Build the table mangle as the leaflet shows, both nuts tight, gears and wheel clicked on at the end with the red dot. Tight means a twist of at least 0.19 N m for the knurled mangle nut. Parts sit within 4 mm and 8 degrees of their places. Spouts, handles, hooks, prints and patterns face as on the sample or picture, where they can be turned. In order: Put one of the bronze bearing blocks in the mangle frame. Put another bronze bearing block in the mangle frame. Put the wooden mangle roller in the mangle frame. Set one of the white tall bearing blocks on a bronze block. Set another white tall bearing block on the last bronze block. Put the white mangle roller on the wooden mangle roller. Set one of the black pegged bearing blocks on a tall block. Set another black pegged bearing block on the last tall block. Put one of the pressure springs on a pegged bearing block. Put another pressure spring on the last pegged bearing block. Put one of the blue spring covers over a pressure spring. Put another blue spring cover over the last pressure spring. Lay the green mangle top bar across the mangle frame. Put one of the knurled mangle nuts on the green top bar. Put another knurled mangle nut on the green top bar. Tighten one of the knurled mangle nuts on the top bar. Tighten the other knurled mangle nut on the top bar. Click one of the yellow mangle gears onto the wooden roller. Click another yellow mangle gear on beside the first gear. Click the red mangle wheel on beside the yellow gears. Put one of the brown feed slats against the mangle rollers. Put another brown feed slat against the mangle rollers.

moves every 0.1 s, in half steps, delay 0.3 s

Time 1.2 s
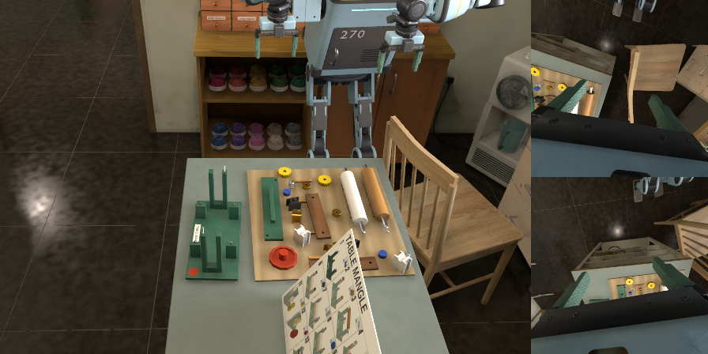C540 R523702642501600499599500516110e469654697 L622706629500600500599500516110e693649660

hold
R500504500e498510497 L500504500e501518495
R500510500e498524492 L500512500e506546482
R500512500e497530490 L502514499e506554480
Re497520495 L502504499e503532489
Le502512496
R500502500 L500502500
R500506500 L500506500
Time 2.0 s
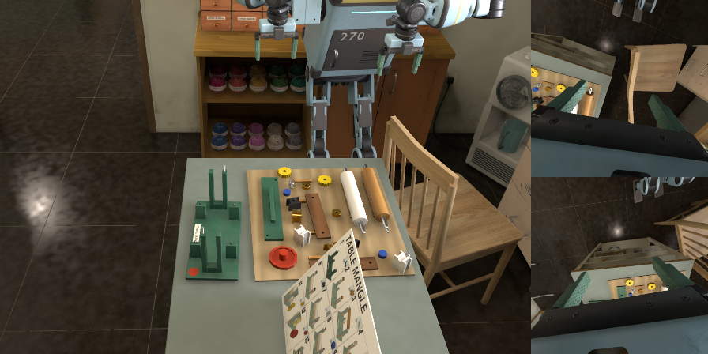C540 R523703642501600499599500516110e468659696 L622708628500600500599500516110e694657657

R500506500e498512497 L500508500e501516495
R500508500e500516496 L500510500e500524493
R500510500e501516497 L500510500e500524493
R500508500e500518496 L500508500e500522493
R500508500e500516496 L500506500e500522493
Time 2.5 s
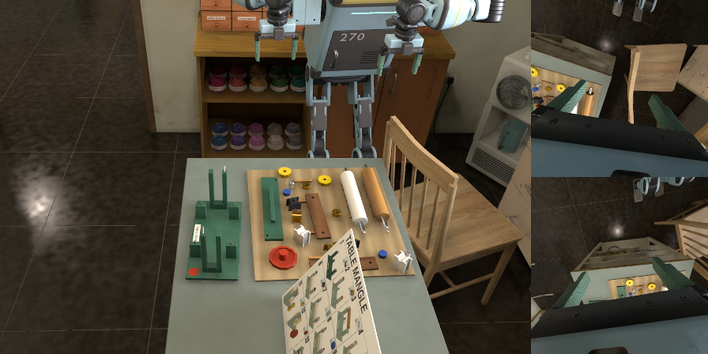C540 R523704642501600499599500516110e468661696 L622709629500600500599500516110e694660656

R500508500e500516496 L500508500e500522493
R500510500e500516496 L500510500e500520493
R500508500e500516496 L500508500e500518496
R500508500e497514499 L500506500e501518495
R500506500e499512498 L500506500e500516496
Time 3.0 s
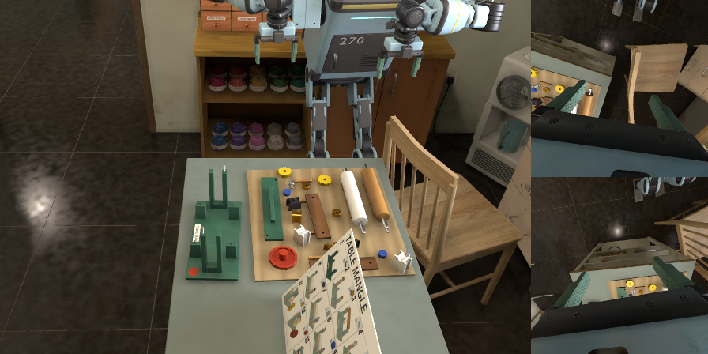C540 R523707642500600499599500516110e468665695 L622711628500600500599500516110e695666654

R500504500e499508498 L500506500e500512496
R500504500e501506497 Le501508497
hold
hold
hold
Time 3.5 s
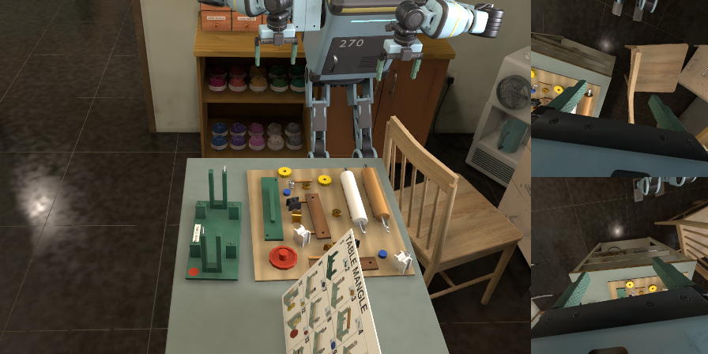C540 R523708642501600499599500516110e467669694 L622713628500600500599500516110e695671653

hold
R500500500
R500500500500502500500
R500502496499506498500
R498504489498510497500
R495504484496516493500
R494506478497524490500
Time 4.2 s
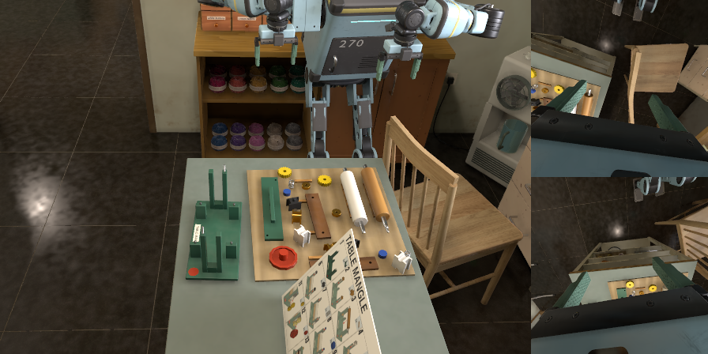C540 R523709642501600499599500515110e467669694 L622713628500600500599500516110e695671653

R492510472496530489500e497516502
R491512466496536489500
R488512461494542487500
R486516454495546484500e493536497
R486520450496550481500e495536496
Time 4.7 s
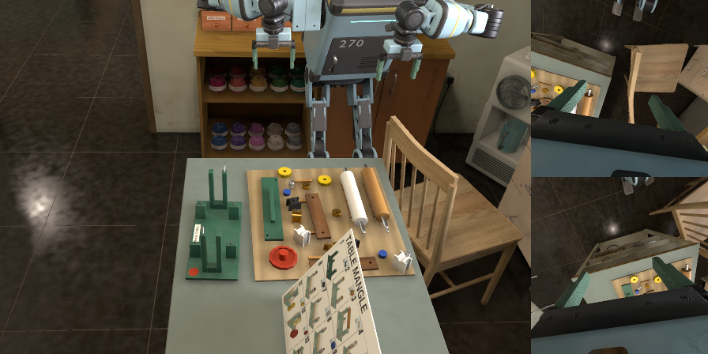C540 R522710637507600496600493497110e466673694 L622713628500600500599500516110e695671653

R486524446498554480500e497542490
R484528442498558478500e497546490
R483534438500562477500
R486536434500564477500
R486542431504564476500e504552479
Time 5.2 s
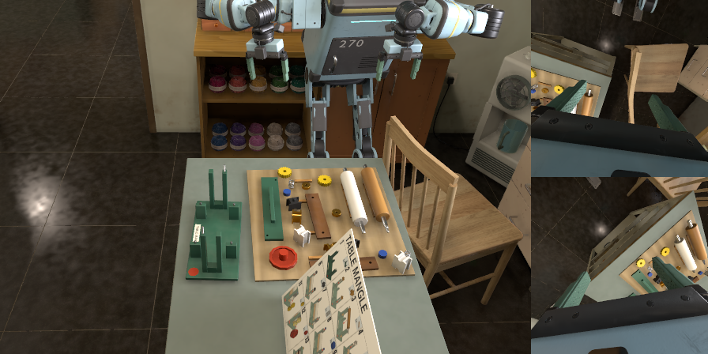C540 R518715625519597487586477455110e465682693 L622713629500600500599500516110e695671653

R487546428506566475500e508558472
R492550425506566475500e513550467
R495556426509566476500e516546465
R501558425509566476500e520544460
R506560424510566478500e522538459
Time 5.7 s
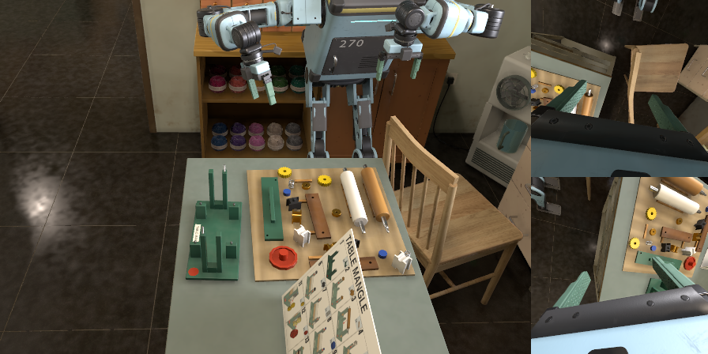C540 R514725607530592475539464415110e466696688 L622713629500600500599500516110e695671653

R511562426510564478500e525536457
R517560427511562479500e529532455
R521558427509560480500e533528450
R525556426509558483500e534522449
R529552429505556485500e535516450
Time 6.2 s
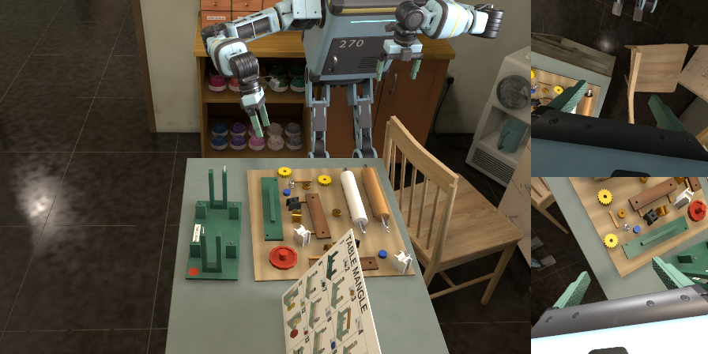C540 R515741586532588465475472407110e472707677 L622713628500600500599500516110e695671653

R531544432503554486500e538512451
R532538434502550487500e540508450
R532532434501546490500e542502449
R532524436498544492500e543498451
R531514439493540492500e541492456
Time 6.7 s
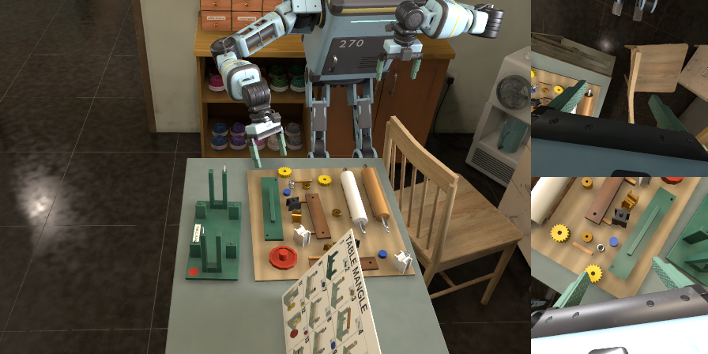C540 R522756567525586457427487432110e481713663 L622713628500600500599500516110e695671653

R530510442493536492500e542490458
R527504444491534494500e540488462
R525496448490532495500e538486466
R522488452487528494500e534482470
R521484454487524494500e535482472
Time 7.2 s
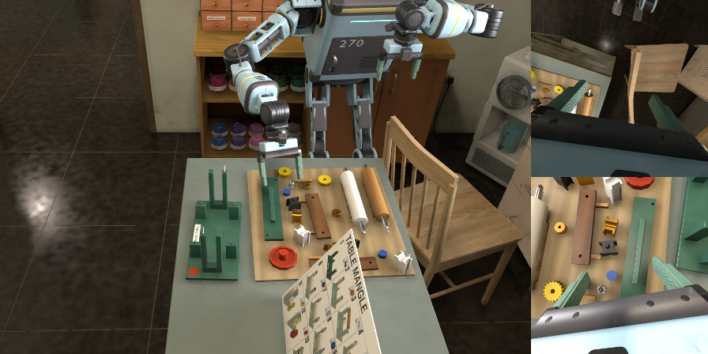C540 R531762549514584447406494466110e493712650 L622713629500600500599500516110e695671653

R518482456488520496500e533482473
R517480462488518496500e529484478
R513480467489516497500e525484483
R512478469489512497500e522484487
R509484476489510497500e518488487
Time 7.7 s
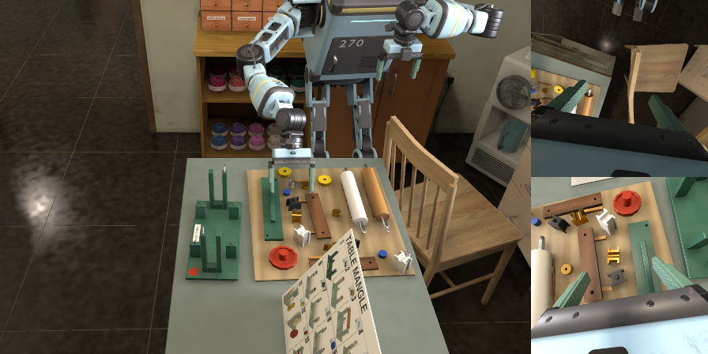C540 R537759536504577436401497490110e503708641 L622713629500600500599500516110e695671653

R507484481492508498500e514488492
R506488487495506499500e512492493
R504490491e507494496
R501496495497502499500
hold
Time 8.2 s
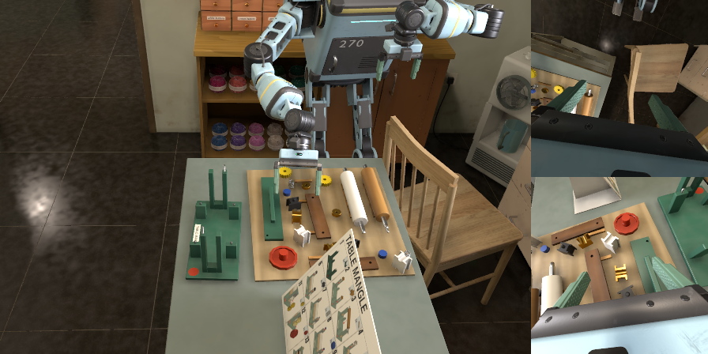C540 R540754529498571429400500502110e509704637 L622713628500600500599500516110e695671653

hold
hold
R500510500500500500460 L513500502499498498500
R500522500500500500460 L530498503497496499500
R502536499500500500460 L557496505495492499500
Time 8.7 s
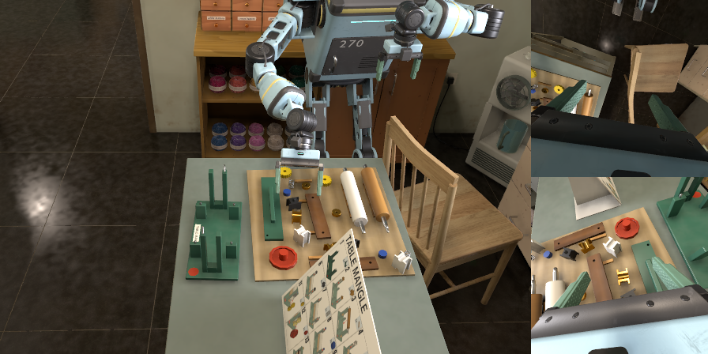C540 R540752527497569428400500504110e510703637 L622713628500600500599500516110e695671653

R502542499500500500460 L581494510492490495500
R500542500498500501467 L606494513490486495500
R498532501 L620492514489484493500
R501522502 L629490516489484493500e600498568
R502514499 L629490516487484494500e595502576
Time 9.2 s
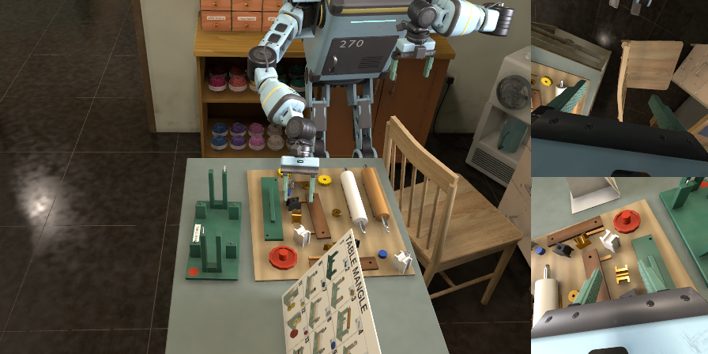C540 R540761527497569428400500504057e511707636 L636712630503600495597498522110e705671657

R500508500 L629492516488484496500e586508581
R500506500 L629492516490484495500e582516586
L629490516487482494500e574518591
L629490516487482494500e565516596
L629492516487484494500e555522595
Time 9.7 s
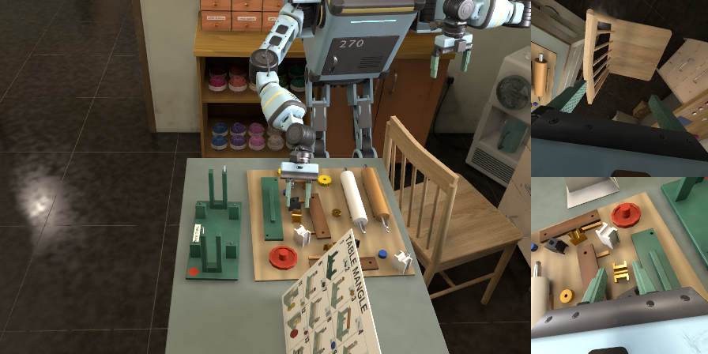C540 R540765527497569428400500504045e513710636 L671710634509598485593498537110e731672676

L625490513487484494500e544520592
L612494514490486495500
L593494511491488496500
L565494507493492497500
L540496504496494498500
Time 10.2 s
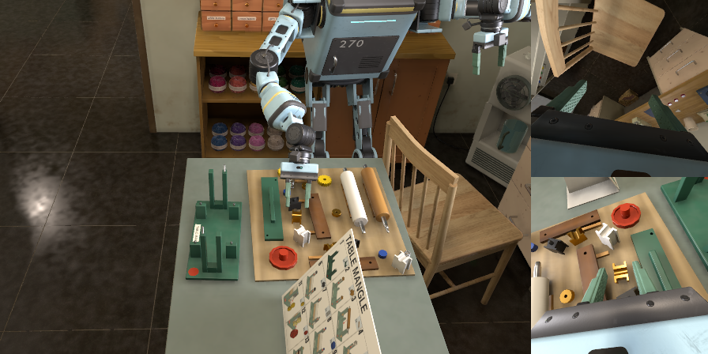C540 R540765527497569428400500504045e513710636 L705707638517595475586499551110e748678702

L517498501
hold
hold
R502508499502500499500
R502518499502502499500
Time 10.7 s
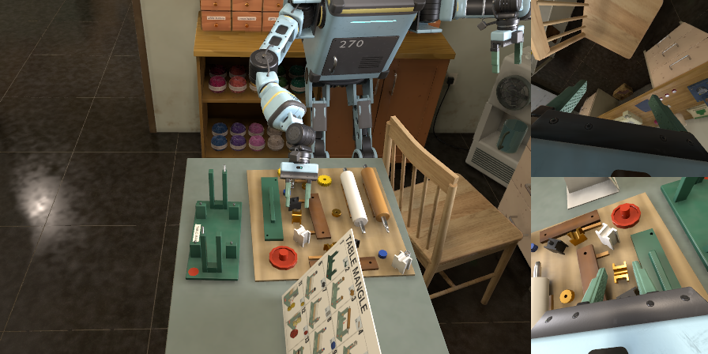C540 R540765527497569427400500504045e513710636 L718706639520594472583500556110e752681713

R502528499
R502532499499502498500
R502526499
R500516500
R500510500
hold
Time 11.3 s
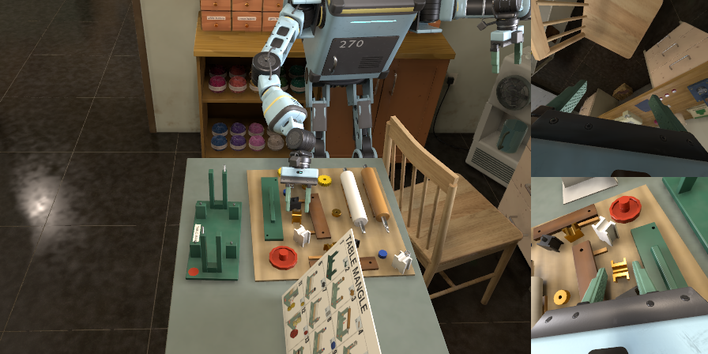C540 R541771527497569428400501505045e515713636 L718706639520594472583499556110e752681713

R500502500
R500500500500500500460
R500500500500500500460
R500500500500500500463
hold
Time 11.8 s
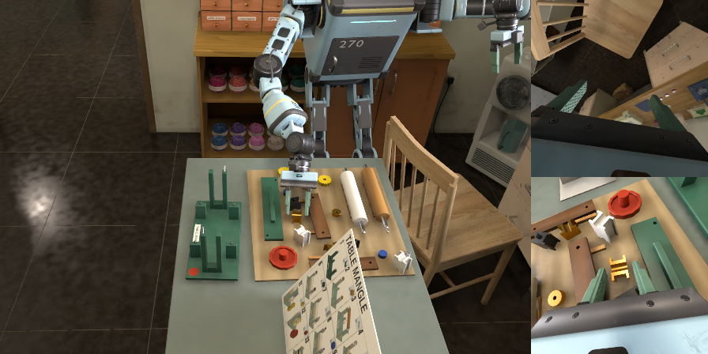C540 R541773527497569428400501506045e516714636 L718706639520594472583499556110e752681713

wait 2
R500488500
R498472501
R495446503502502499500
R487430510503506498500
R464430526508518493500e457456510
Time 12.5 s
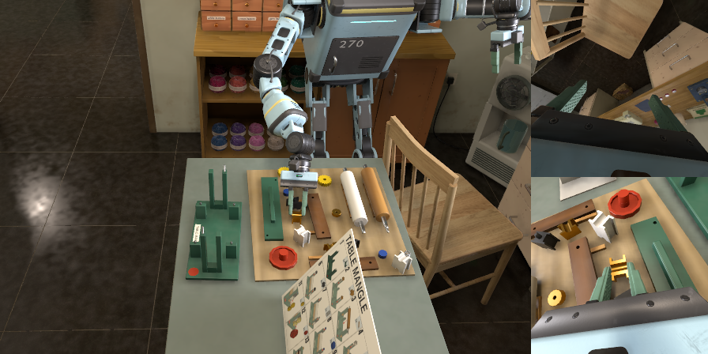C540 R541773527497569428400501506027e516714636 L718706639520594472583499556110e752681713

R439446546514530489500
R416462562520540486500
R406474573521546488500
R410478568519544489500
R427482558515538491500
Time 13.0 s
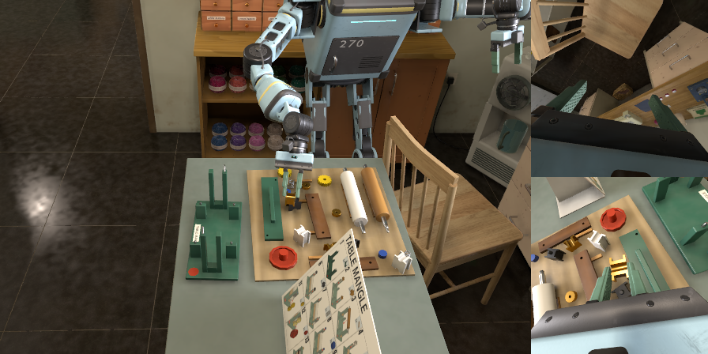C540 R533757533491574433402505518027e506704639 L718706639520594472583500556110e752681713

R449488540510528494500
R468492524507516496500
R486496511503508498500
R495498503
hold
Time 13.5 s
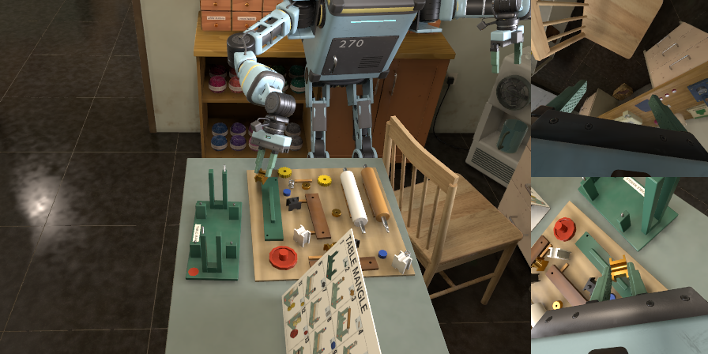C540 R513751549478584450415509552027e494700646 L718706639520594472583500556110e752681713

hold
B500499501
B501496505
B503492511
B505488516
B506483521
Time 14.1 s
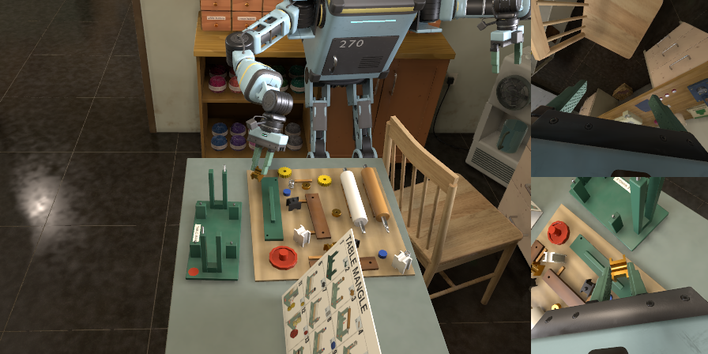C540 R511751550478585452417509555027e493700647 L718706639520594472583500556110e751681713

B508479526
B509476531
B510474535
B511471539
B513468543
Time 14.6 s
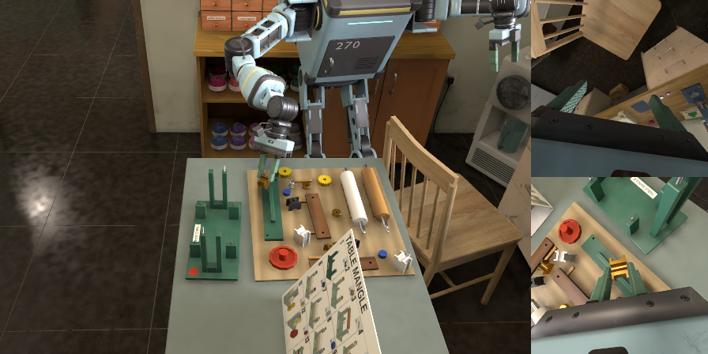C540 R517751540481585451414509549027e492700636 L718706643521594473579500561110e746681719

B514466545
B514464547
B514463549
B515462550
B515463550
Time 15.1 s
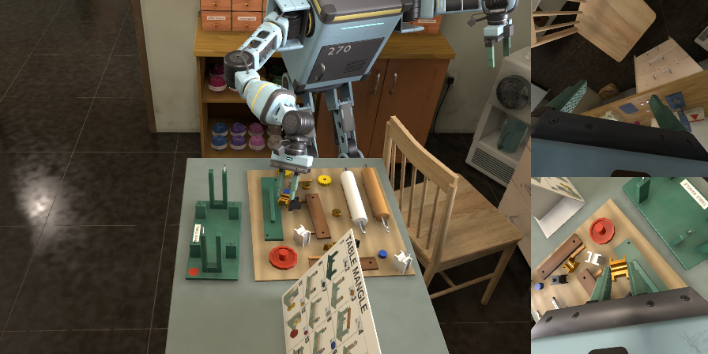C540 R532751520488585449407509536027e494700610 L715706651525594476569500573110e732681731

B515463549
B515464548
B514465546
B513467544
B512469541
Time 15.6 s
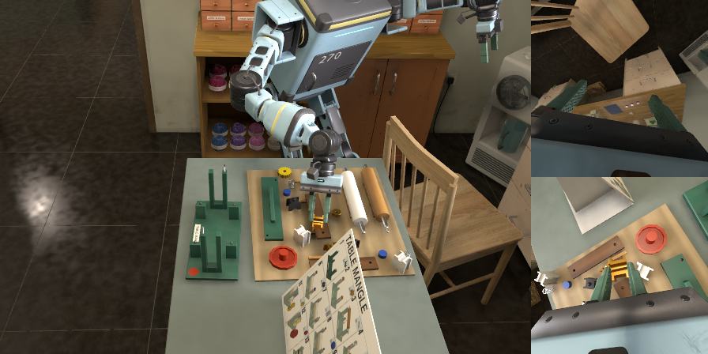C540 R555751498498585448402509518027e501700580 L711706661529594482554500584110e712681742

B511471538
B510474534
B508477529
B507481525
B506485520
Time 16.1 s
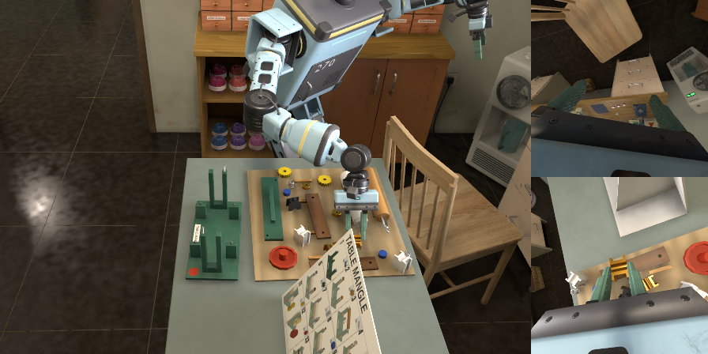C540 R579751482507585448400509502027e511700554 L705706669532594487540500592110e694681749

B504489515
B502493509
hold
hold
hold
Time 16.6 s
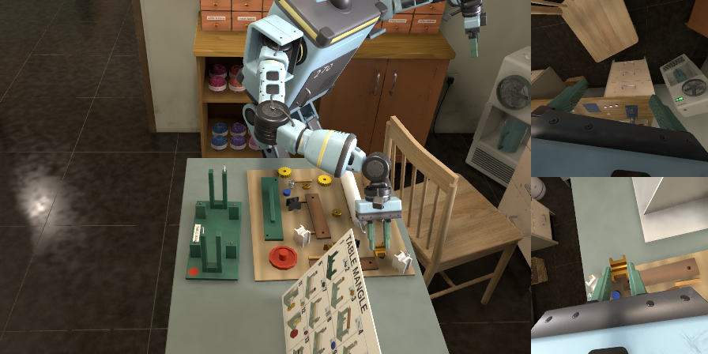C540 R592751475511585449401509493027e519700542 L702706672533594490532499595110e684681751

hold
hold
hold
hold
hold
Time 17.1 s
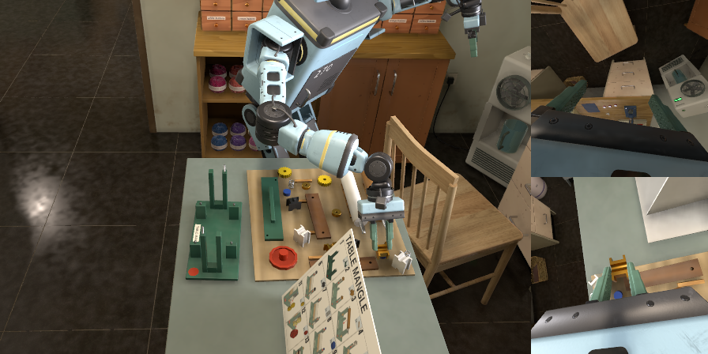C540 R593751475511585449401509493027e519700541 L702706673533594490531500595110e683681752

R487496501500506500500
R469492500501512502500
R442486497504524502500
R417480499505536504500
R391476498506548506500
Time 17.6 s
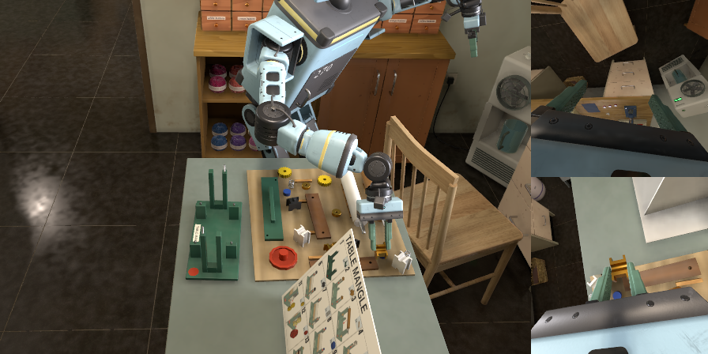C540 R591751475510585448400509496027e519700541 L702706673533594490531499595110e683681752

R376472500509554506500
R369470500507556508500
R367468501506558510500
R367468501503558510500
R366468499502558511500
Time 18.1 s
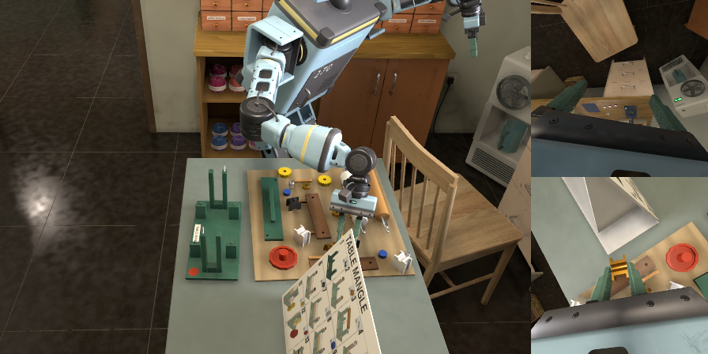C540 R564745475487588455406504535027e508697542 L702706673533594490531500595110e683681752

R366468499498556513500
R367466501495556515500
R368466503491556517500
R371466503490554518500e473486509
R379468501490550518500
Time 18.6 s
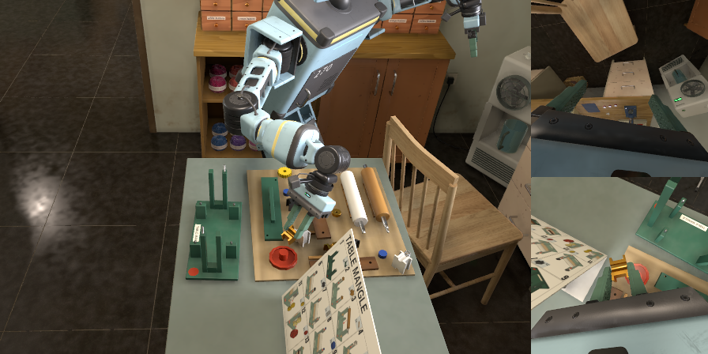C540 R529737475458586471437495577027e497694544 L702706673533594490531500595110e683681752

R389468502490546518500
R403474502491540517500
R419480502492534514500
R436494502493526511500
R452510501495520510500
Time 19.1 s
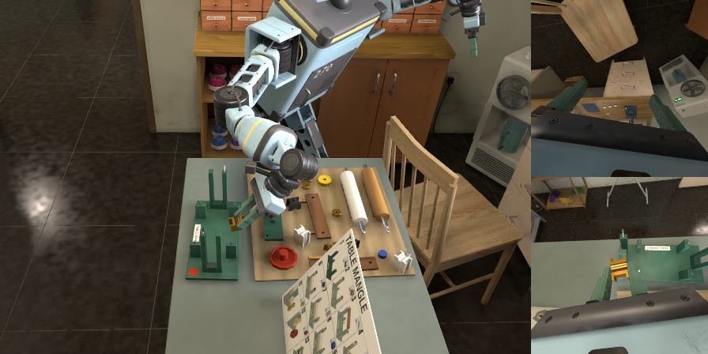C540 R496728475436576490480497598027e491691546 L702706673533594490531500595110e683681752

R471524501497512507500
R488528500
R496524500500502500500
R500518500
R503514501
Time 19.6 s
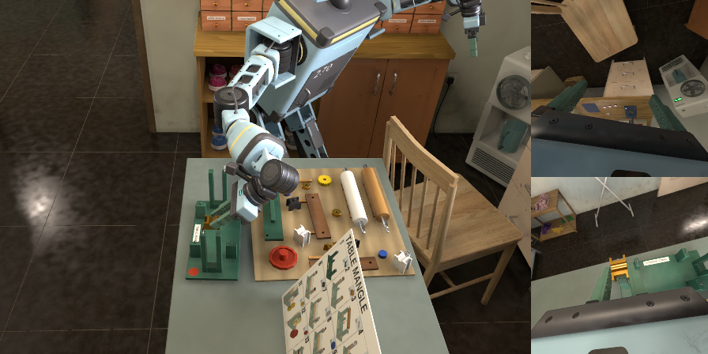C540 R482730476429570500500500600027e490692546 L702706673533594490531499595110e683681752

R502508499
R500504500
hold
hold
hold
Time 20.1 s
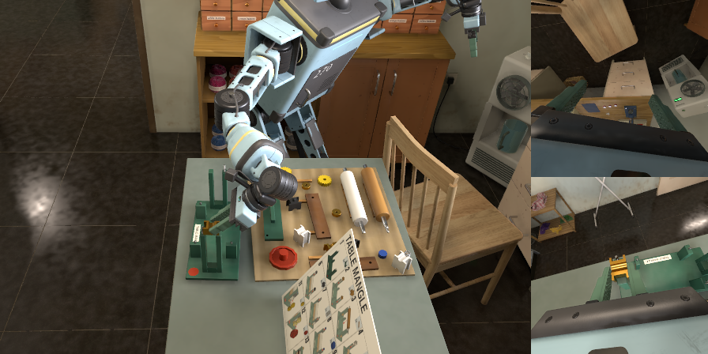C540 R482734475429570500501500600027e491694546 L702706673533594490531499595110e683681752

R500500500
R499502498
R497506499
R497508499
R497508499498500501500
R500508500
R500508500
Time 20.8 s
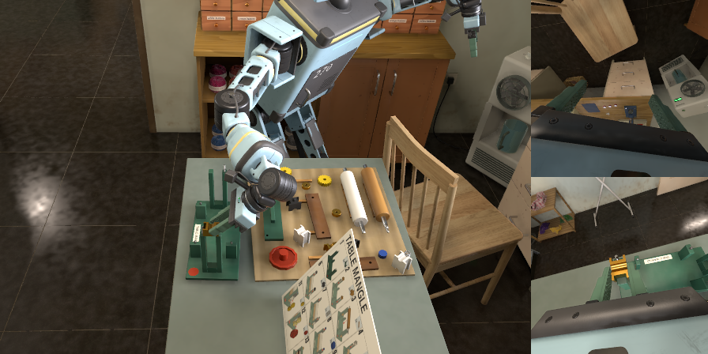C540 R482736475429570500501500600027e491694546 L702706673533594490531499595110e683681752

R500506500
R500504500
hold
hold
hold
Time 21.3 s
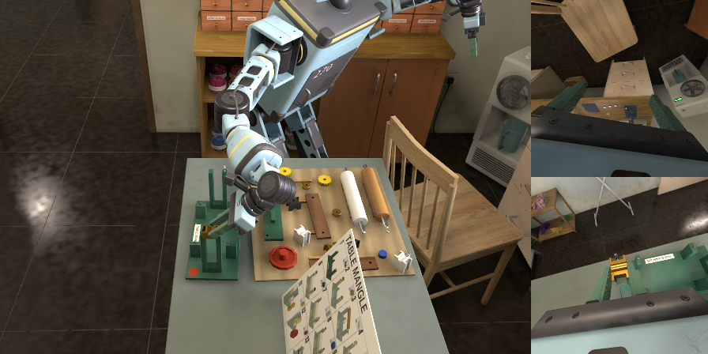C540 R481738475428570500501501600027e491695546 L702706673533594490531499595110e683681752

R501508502
R501520502
R500538500
R500552500
R500562500
R501566502
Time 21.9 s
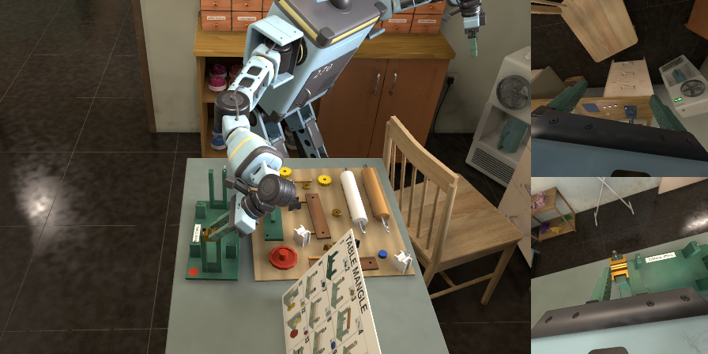C540 R481741475429570500500501600027e491695546 L702706673533594490531499595110e683681752

R501566502
R500562500
R498552501
R501540502
R501528502
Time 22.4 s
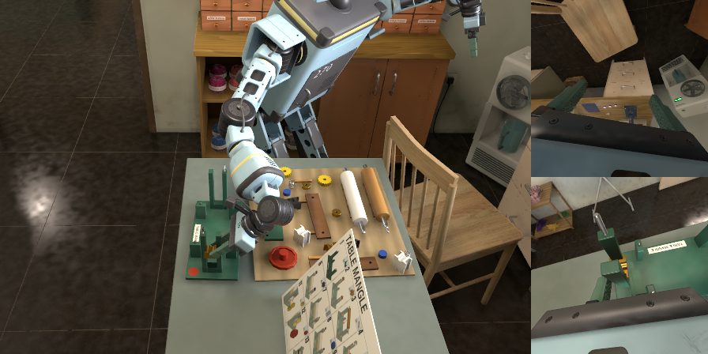C540 R481758475428570500501501600027e494701546 L702706673533594490531499595110e683681752

R501518502
R500508500
R498502501
hold
hold
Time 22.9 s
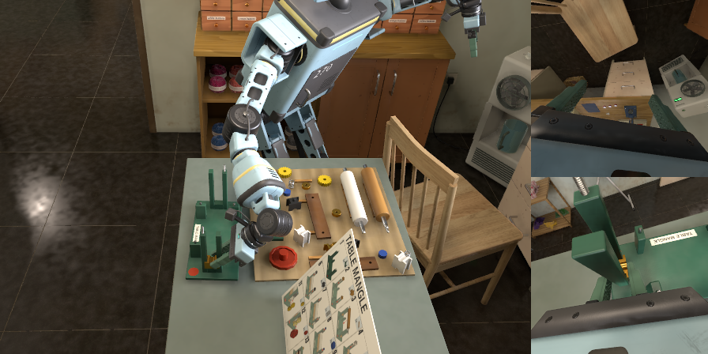C540 R482767475429570500501501600027e497706545 L702706673533594490531499595110e683681752

R500502500500500500510
hold
hold
hold
R505494501
R514486501
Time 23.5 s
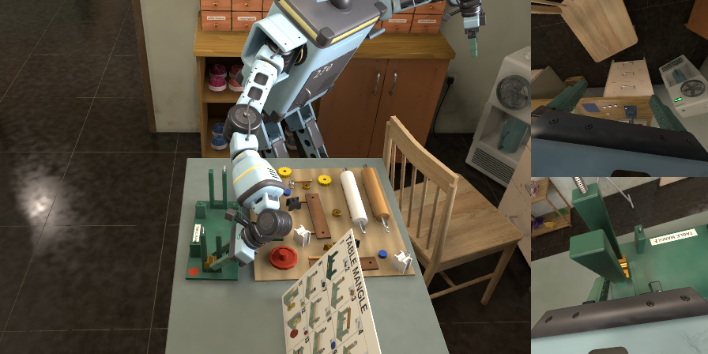C540 R481768475429570500501501600037e498706545 L702706673533594490531500595110e683681752

R529470499
R551452499
R564448501507490496500
R568458504516472488500e490470499
R560476506522458482500
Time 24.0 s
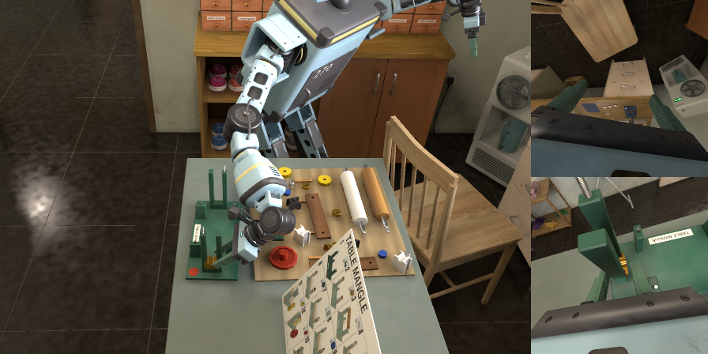C540 R485764475429570500501501600037e498705545 L702706673533594490531499595110e683681752

R549494508526452477500
R542504507528450476500
R539506507528450476500
R538506509526450477500
R539506511526450477500
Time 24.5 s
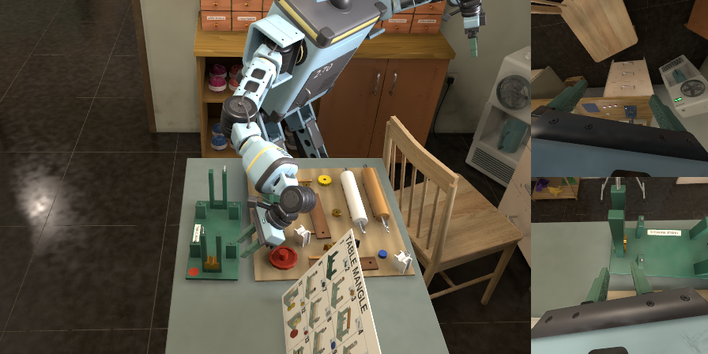C540 R501755476439579492472488595037e494699545 L702706673533594490531499595110e683681752

R539506511528448476500
R539504511528448476500
R539504511523448477500
R541504510522448478500
R541504513519446477500
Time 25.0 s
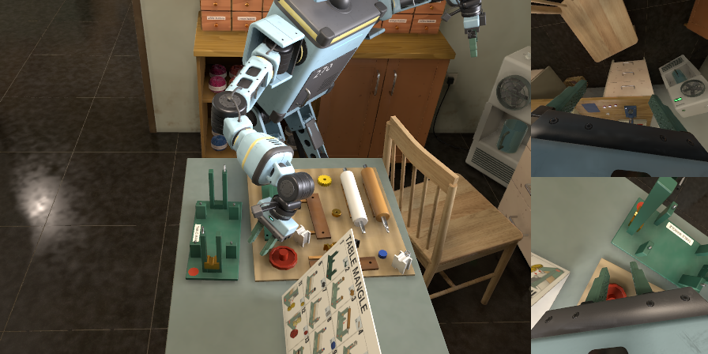C540 R512757479462592489428478566037e488697548 L702706673533594490531500595110e683681752

R541504513517444478500
R541502513513444478500
R542502512510444478500
R542502512507442477500
R542502512504442476500
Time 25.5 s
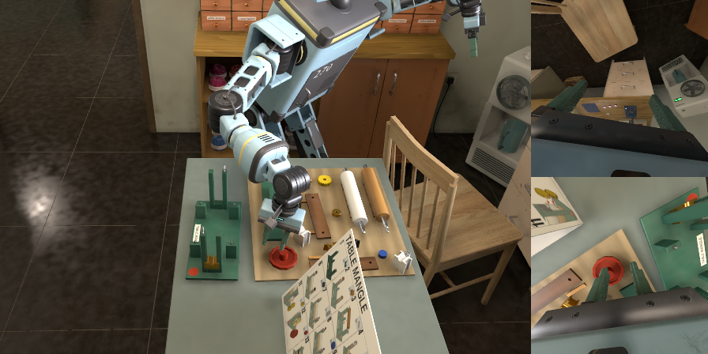C540 R522758482487599494402488519037e486696549 L702706673533594490531500595110e683681752

R541500510500444477500
R541500510496444474500
R542500512493444474500
R541500513491444473500
R539500511489444474500
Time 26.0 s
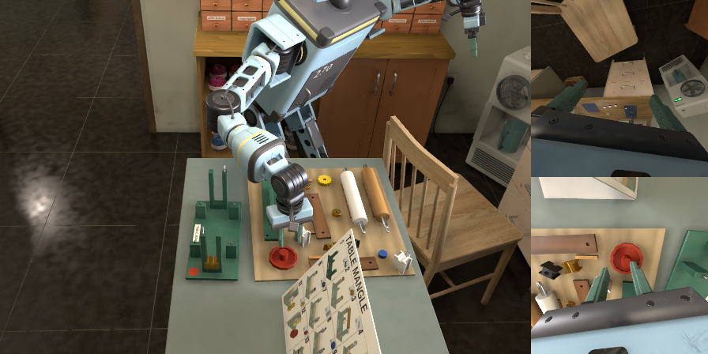C540 R534758485510599498406509466037e484697549 L702706673533594490531499595110e683681752

R541500510485446472500
R539500511482448471500
R539498511482448471500
R539496511482448471500e500498500
R541498513481448469500
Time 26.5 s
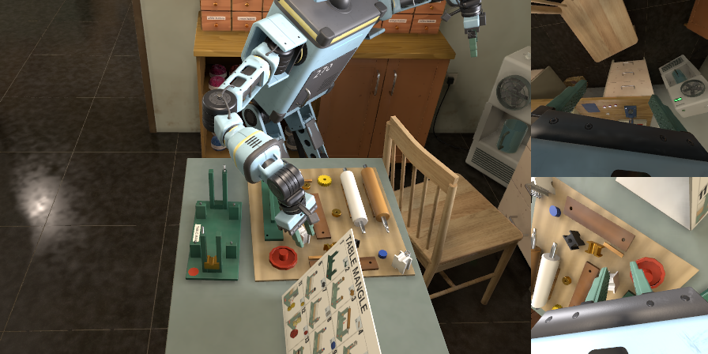C540 R545758488535594500440522423037e482698551 L702706673533594490531500595110e683681752

R538496512481448469500
R537500515482448471500
R536502513482452471500
R533510513483456473500
R525520511486464480500
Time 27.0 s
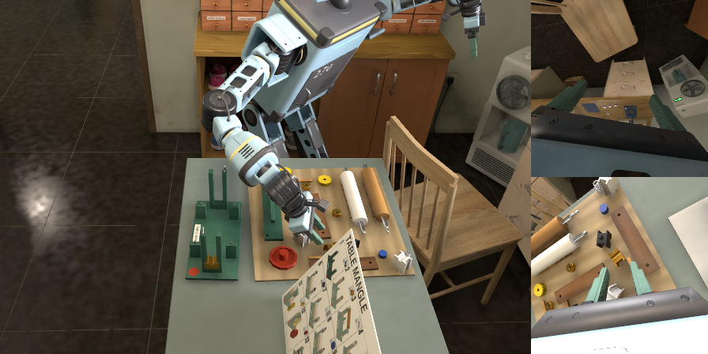C540 R556757492558581507490516402037e482699551 L702706673533594490531500595110e683681752

R517532509490476487500
R509532504495486491500
R503526501
R501516502
R498510501
